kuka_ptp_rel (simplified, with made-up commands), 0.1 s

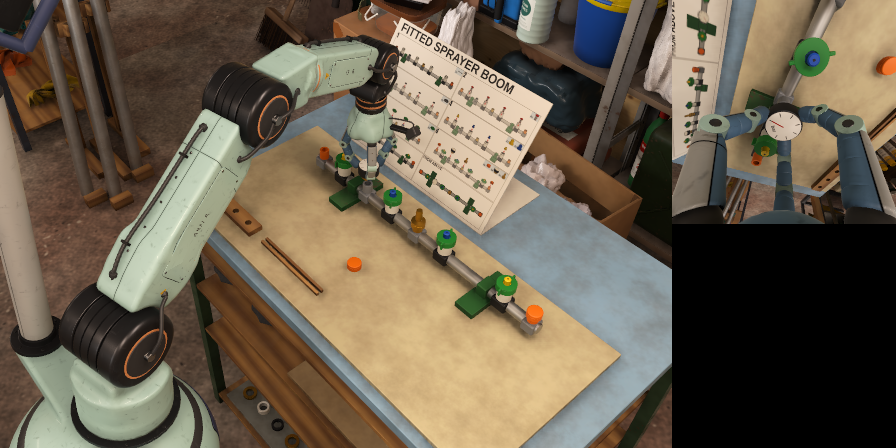R joints -14 41 64 -2 67 -159, 597 147 119, 0 0 -100, -99 11 0, 37, tips 0 -27 146, 23 13 146, -22 13 146. Torso joints 280. Base. Camera -195 -682 1104, 46 54 -71, 76 -65 0

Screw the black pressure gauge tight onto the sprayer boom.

PTP_REL {A1 0.00, A2 0.28, A3 0.35, A4 -0.01, A5 -0.63, A6 0.02}
GRIP(22.1)
